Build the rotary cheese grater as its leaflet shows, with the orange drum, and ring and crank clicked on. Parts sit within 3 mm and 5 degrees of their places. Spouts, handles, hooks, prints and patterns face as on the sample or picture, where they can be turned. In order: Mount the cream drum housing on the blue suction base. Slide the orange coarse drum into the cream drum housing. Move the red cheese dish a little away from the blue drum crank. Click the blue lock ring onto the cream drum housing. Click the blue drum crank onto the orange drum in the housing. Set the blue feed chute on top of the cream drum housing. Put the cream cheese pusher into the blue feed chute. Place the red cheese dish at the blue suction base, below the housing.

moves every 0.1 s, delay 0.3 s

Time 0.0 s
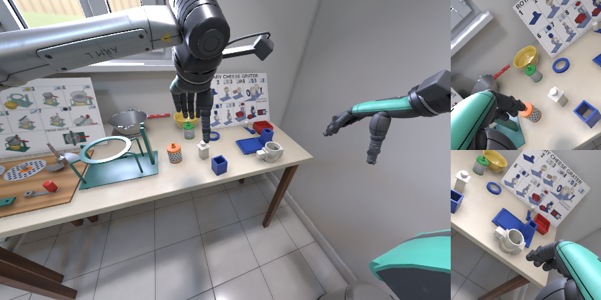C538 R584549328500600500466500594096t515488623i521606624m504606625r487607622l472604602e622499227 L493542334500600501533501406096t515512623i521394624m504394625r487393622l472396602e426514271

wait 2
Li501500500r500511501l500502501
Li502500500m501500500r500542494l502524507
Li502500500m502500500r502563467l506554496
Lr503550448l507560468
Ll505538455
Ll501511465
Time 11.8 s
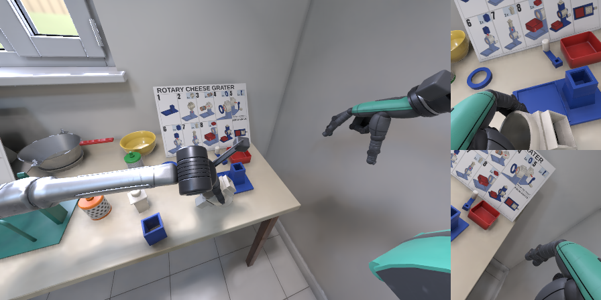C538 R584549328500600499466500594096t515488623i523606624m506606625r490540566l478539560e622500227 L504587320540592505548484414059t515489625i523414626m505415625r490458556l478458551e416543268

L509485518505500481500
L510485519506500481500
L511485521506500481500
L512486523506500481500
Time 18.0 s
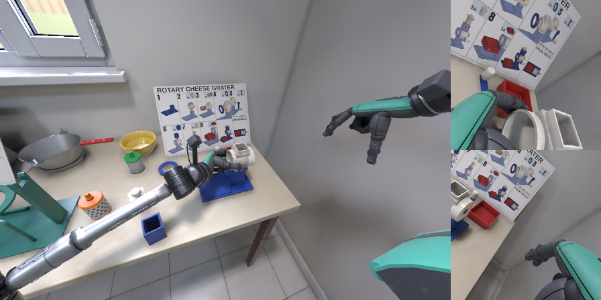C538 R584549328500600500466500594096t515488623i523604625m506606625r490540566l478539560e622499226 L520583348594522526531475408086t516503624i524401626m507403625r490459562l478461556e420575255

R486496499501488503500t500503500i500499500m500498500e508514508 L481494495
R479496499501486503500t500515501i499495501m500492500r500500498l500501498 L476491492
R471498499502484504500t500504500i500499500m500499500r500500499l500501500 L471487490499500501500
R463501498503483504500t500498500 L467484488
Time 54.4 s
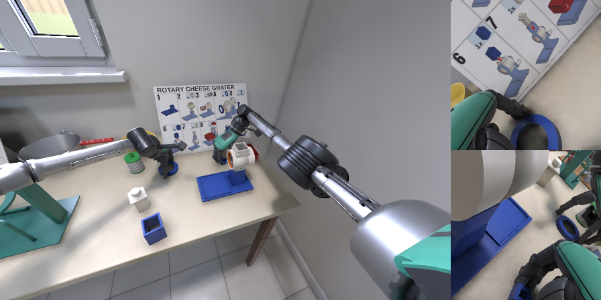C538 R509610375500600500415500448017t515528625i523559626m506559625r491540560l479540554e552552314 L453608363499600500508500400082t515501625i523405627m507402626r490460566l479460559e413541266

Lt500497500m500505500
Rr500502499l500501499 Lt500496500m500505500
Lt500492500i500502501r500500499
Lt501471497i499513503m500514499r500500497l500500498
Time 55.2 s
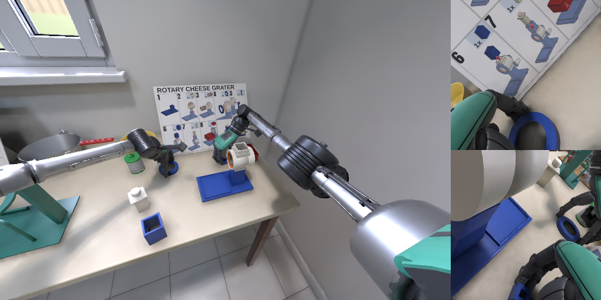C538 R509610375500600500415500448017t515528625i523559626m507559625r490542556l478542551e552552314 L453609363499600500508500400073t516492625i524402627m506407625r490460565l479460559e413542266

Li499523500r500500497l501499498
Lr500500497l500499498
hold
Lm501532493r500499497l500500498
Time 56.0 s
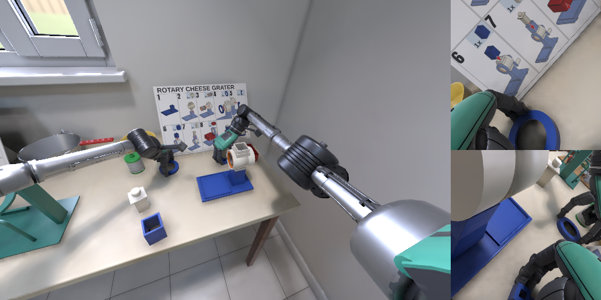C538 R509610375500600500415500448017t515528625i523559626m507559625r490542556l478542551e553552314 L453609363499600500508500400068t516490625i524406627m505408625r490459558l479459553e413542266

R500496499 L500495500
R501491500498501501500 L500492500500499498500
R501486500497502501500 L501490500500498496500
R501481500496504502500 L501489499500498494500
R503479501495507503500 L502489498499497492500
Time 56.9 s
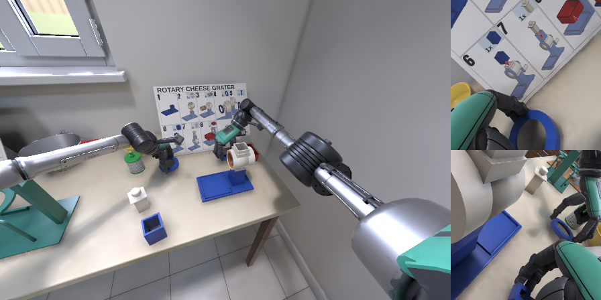C538 R509602375497600494412495453017t515528625i523560626m507559625r490542556l478542551e554550314 L454603362508600500511499401068t516490625i524406627m506408625r490458556l478458551e411540265

R514484500487513506500 L517492492499493482500
R516485499487513506500 L520492491499494482500
R517487498488513506500e522505499 L523491491499494482500
R518489498488512506500e524507496 L526491490499493482500
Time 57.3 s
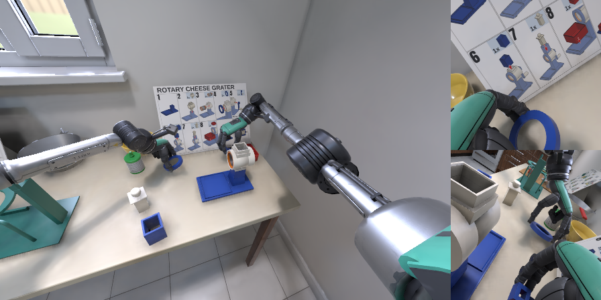C538 R513593375488597480406482470017t515528625i523560626m507559625r490542556l478542551e558548315 L459600360530595500519494402068t516490625i524406627m506408625r490458556l478458551e408542262

R518491497487512507500e523510495 L527489489499493482500
R518494496487512507500e523514493 L528490488498493482500
R518494495487512507500 L529489489499493482500t502450484i497522501r500499500
R518495494487512507500 L530490488499493482500
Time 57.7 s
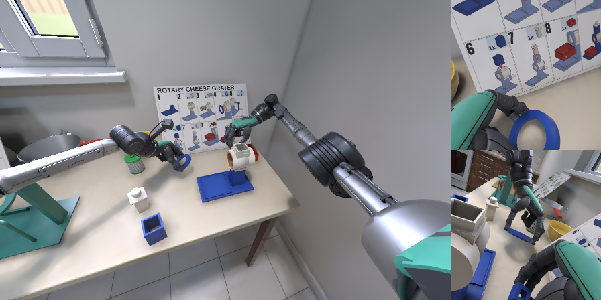C538 R519588374475591467405471492017t515528625i523560626m507559625r490542556l478542551e566550314 L469596357554584503526487404068t516490625i524406627m506408625r490458556l478458551e405545259

R518496493486512507500 L529490488499493482500
R518496493486511507500 L529489488499493482500
R517498493486511506500 L528491488499494482500
R515499492487511506500 L527491489499494482500
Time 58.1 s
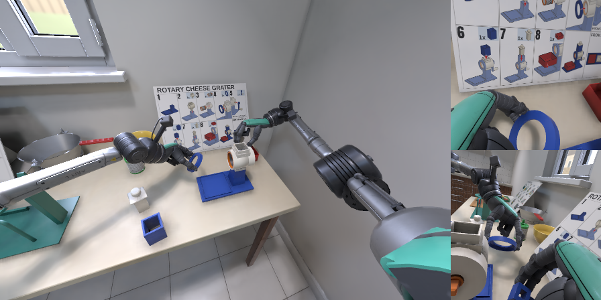C538 R526585372459580456409462515017t515528625i523560626m507559625r490542556l478542551e576556310 L482591352573568508531477408068t514490625i524406627m506407625r490458556l478458551e404549256

R514499491486511507500 L525492490499493482500
R514499491486510507500 L524492491499493481500
R513500490486510507500 L521494491499493481500
R512500490486511507500 L517496492499493482500
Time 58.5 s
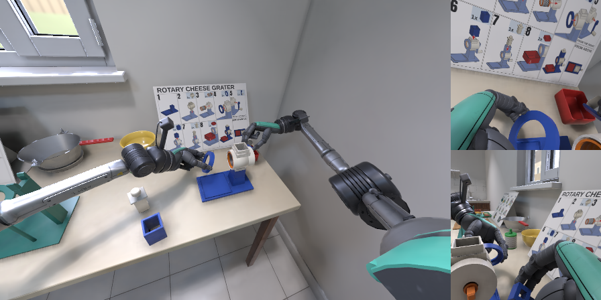C538 R533583368445566449417459538017t515528625i523560626m507559625r490542556l478542551e586563304 L494586348587547515533468411068t514490625i524406627m506407625r490457556l478458551e404556254

R510501490486511507500 L514497494499494483500
R509501490485510506500 L511498495499494485500
R508502490485509506500 L508499496499495488500
R506502490485510506500 L505499497499496490500
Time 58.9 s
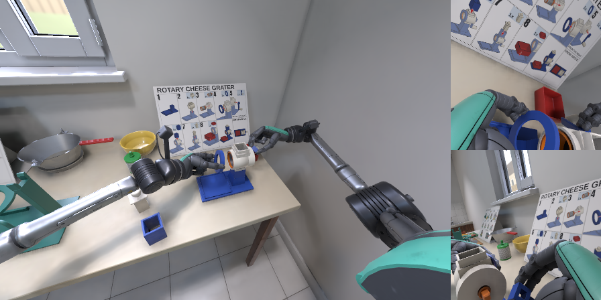C538 R538582364431549447428461558017t515528625i523560626m507559625r490542556l478542551e595569295 L503583344594523524531458415068t514490625i524406627m506407625r490457556l478458551e407567250

R505502491485510506500 L503499499500498493500t505450484i497522500
R504502491485510506500 L501500499500498496500
R503502492485510506500e510509476 L500500499500499498500
R501502492485509506500e505513476
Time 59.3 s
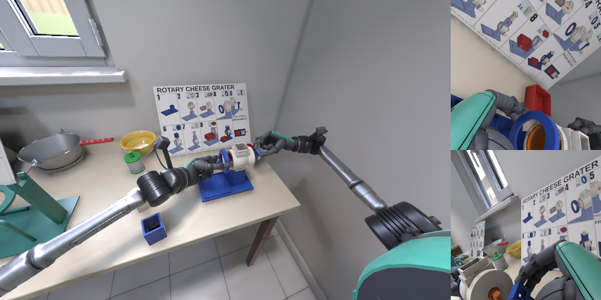C538 R541582360419531450441470575017t515528625i523560626m507559625r490542556l478542551e602573285 L507581343595505530529451418068t514490625i524406627m506407625r490457556l478458551e411576246

R500502493486508505500e502513478
R500502495488508505500
R500501496490507504500
R500500497492505503500 L500500500
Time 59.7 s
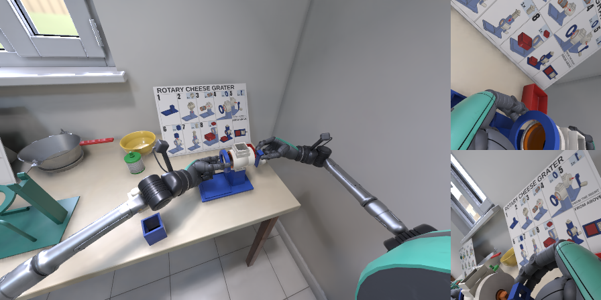C538 R541583357411513457455484588017t515528625i523560626m507559625r490542556l478542551e607577275 L507581343595501531528449418068t514490625i524406627m506408625r490457556l478458551e412578245

R500500498494503502500
R499500499496502501500
hold
Rt503524492
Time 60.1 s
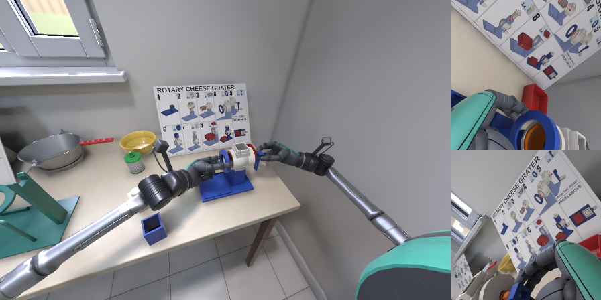C538 R541583356406502465465496593017t515528625i523560626m507559625r490542556l478542551e609579268 L507581343595501531528450418068t514490625i524406627m506408625r490457556l478458551e412578245

hold
hold
L501499500
L502499500500501501500
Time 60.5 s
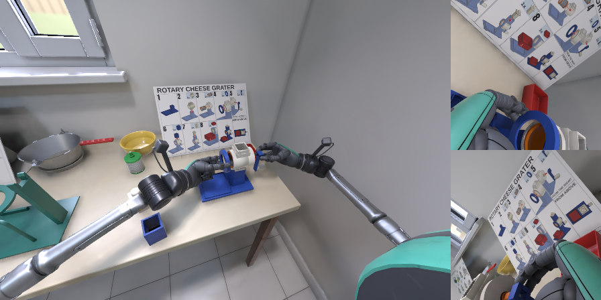C538 R541583356406500466466499594017t515528625i523560626m507559625r490542556l478542551e609579267 L507581343595501531528450418068t514490625i524406627m506408625r490457556l478458551e412578245

L503499501499502502500
L504498502499502502500
L506498502499502502500
L508498502
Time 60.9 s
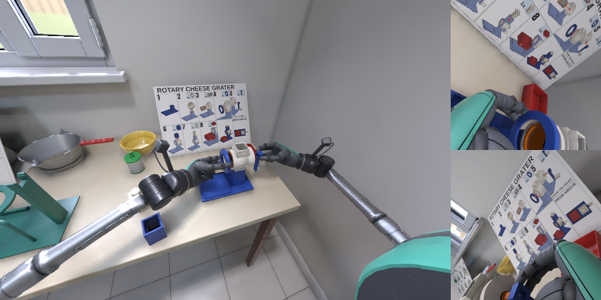C538 R541583356406500466466499594017t516528625i523560626m507559625r490542556l478542551e609579267 L508581343595502531528450418068t514490625i524406627m506408625r490457556l478458551e412578246

L509499502500501501500
L509500502
L508500503
L508499503
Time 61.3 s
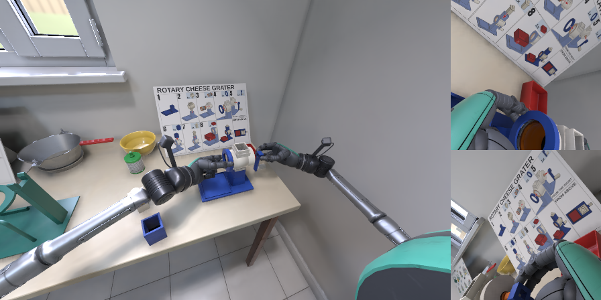C538 R541583356406500466466499594017t516528625i523560626m507559625r490542556l478542551e609579267 L510581344596505529527449418068t514490625i524406627m506408625r490457556l478458551e413576249

L510499502
L513500503
R502501501 L514500503
L515500503t505448484i499522501m500528495
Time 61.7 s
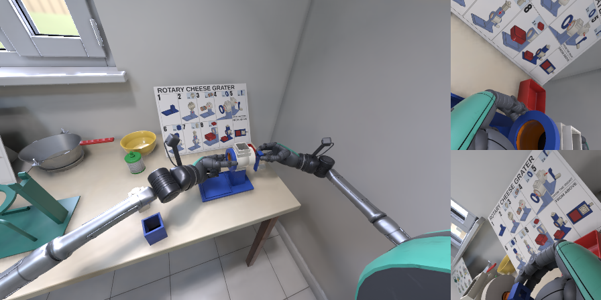C538 R541583356406500466466499594017t516528625i523560626m507559625r490542556l478542551e610579267 L513581345596505528527450418068t515491625i523407627m506408625r490457556l478458551e416576251

L516500504
L516500504
hold
hold
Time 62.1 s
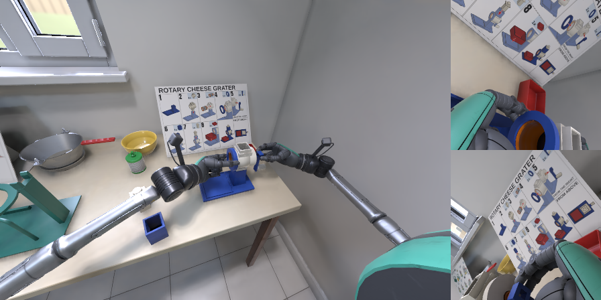C538 R542582356406500466466499594017t516528625i523560626m507559625r490542556l478542551e610579267 L514581346596506529528450418068t514492625i523408627m505409624r490457556l478458551e418577252

L515501503
hold
L516500503
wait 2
L514500503
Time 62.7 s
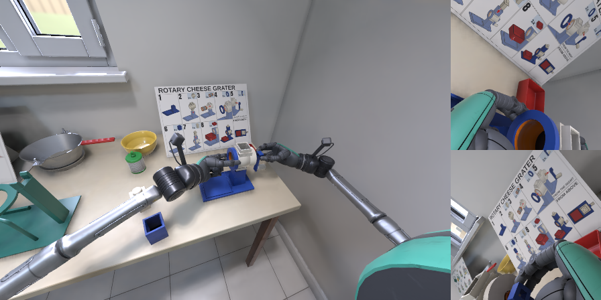C538 R542582356406500466466499594017t516528625i523560626m507559625r490542556l478542551e610579267 L515581346595506529528449418068t514492625i524408627m505410624r490457556l478458551e419577252

L512500502
L509500501
L505500500
L502500499
L499500498e494496499
L498500498
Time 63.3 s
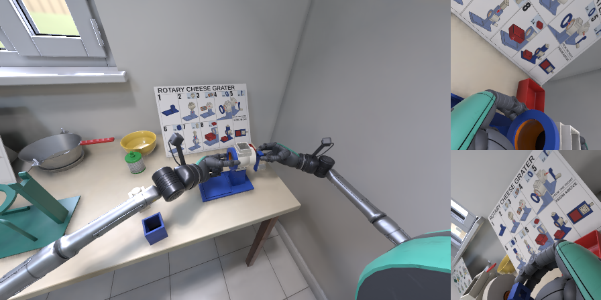C538 R541583356406500466466499594017t516528625i523560626m507559625r490542556l478542551e610579267 L514581346596506529528449418068t514491625i525407627m505410624r490457556l478458551e418577251

L498500498
hold
hold
hold
